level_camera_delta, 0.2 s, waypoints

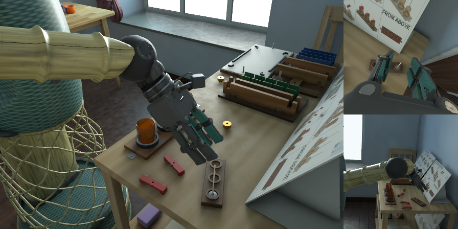R 59 385 430, 59 77 -22, -35 0 -94, 45. Camera 1343, -2 57 82, 100 4 0

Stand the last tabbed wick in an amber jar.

R503500495499501500500
